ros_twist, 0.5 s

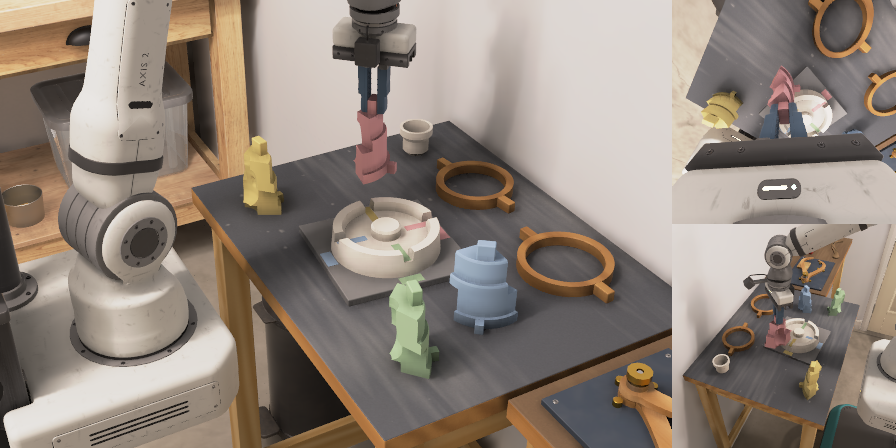R 484 112 185, 1 0 -100, 69 -72 0, 13. Camera -164 -1023 832, 38 74 -55, 89 -46 -1

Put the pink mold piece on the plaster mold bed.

twist: {linear: {x: 0.000, y: -0.178, z: -0.006}, angular: {x: -0.02, y: 0.01, z: 1.07}}
gripper: {position: 0.000}
